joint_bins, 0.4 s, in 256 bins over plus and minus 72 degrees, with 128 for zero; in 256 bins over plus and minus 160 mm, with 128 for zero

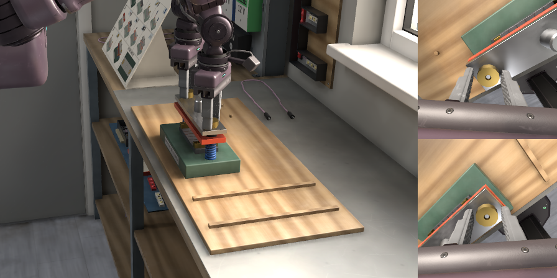R joints 114 12 -125 95 -58 20 29, 480 -43 139, 0 0 -100, -61 -80 0, 40. L joints 108 33 -117 102 -70 11 -60, 480 149 140, 0 0 -100, -61 -79 0, 40. Torso joints 764. Base. Camera 60 -1318 698, 28 87 -41, 95 -30 3

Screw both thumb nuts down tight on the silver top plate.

132 125 122 129 134 131 52 93 125 129 132 127 125 126 206 93 128 128 128 128
